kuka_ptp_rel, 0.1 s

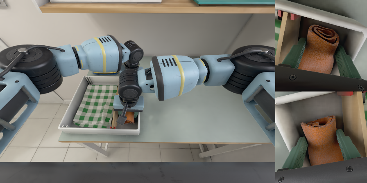R joints 118 10 -102 103 86 -73 94, 410 43 832, 0 10 -100, 0 100 10, 56. L joints 118 6 -104 64 93 -82 -123, 591 40 831, 0 9 -100, -1 -100 -9, 56. Torso joints 382. Base. Head 0 52. Camera 199 0 1277, 61 0 -79, 0 -100 0

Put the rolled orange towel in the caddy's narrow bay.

R: PTP_REL {A1 2.32, A2 0.20, A3 0.37, A4 0.77, A5 2.10, A6 -0.50, A7 0.26}
L: PTP_REL {A1 1.40, A2 0.58, A3 0.81, A4 1.09, A5 0.73, A6 -0.96, A7 0.36}
SET_torso({t1 -1.3})
